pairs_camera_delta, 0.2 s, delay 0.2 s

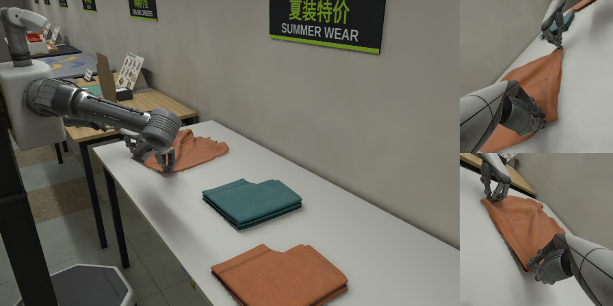R -284 74 1729, 6 89 44, 33 -44 84, 0, tips 21 60 129, 31 62 138, 5 46 130, -11 49 129. L -469 2 1961, 10 91 39, -98 3 19, 0, tips 17 -42 135, 26 -55 136, 8 -57 136, -11 -51 131. Base. Camera 1587, -4 -92 -40

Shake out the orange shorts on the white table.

R: position x=+0 y=+0 z=+0 thumb thumb_x=+1 thumb_y=+19 thumb_z=-12 index index_x=-12 index_y=-31 index_z=-13 middle middle_x=+0 middle_y=+0 middle_z=+0 ring ring_x=+0 ring_y=+0 ring_z=+0 | L: position x=-1 y=-23 z=-11 rotation rx=+0.1 ry=-0.8 rz=+2.0 thumb thumb_x=+5 thumb_y=-39 thumb_z=-20 index index_x=-6 index_y=+22 index_z=-11 middle middle_x=-2 middle_y=+12 middle_z=-6 ring ring_x=+0 ring_y=+0 ring_z=+0
